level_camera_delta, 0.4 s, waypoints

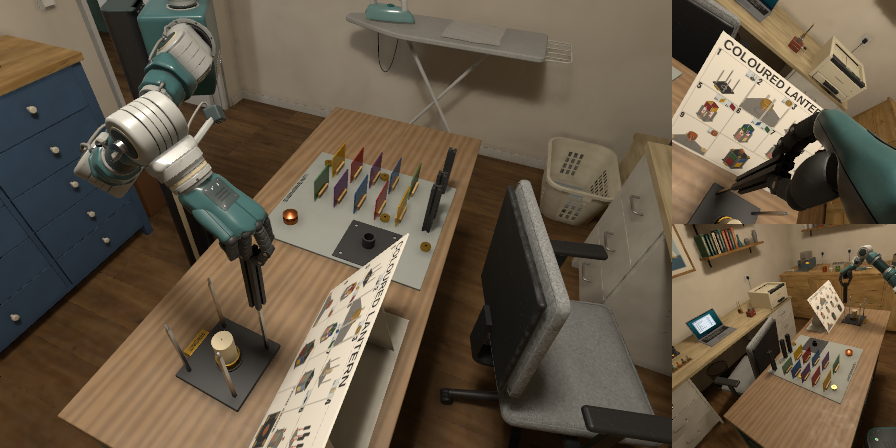R -126 455 402, 1 100 0, 91 -1 -42, 16, tips 16 31 124, 23 62 125, 7 62 125, -10 35 64, -21 39 54. Base. Camera 769, 1 70 71, 100 -2 0

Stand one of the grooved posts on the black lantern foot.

R499601499501500498485t502525490i498487495m499487494r500500500l500500500 B500500500
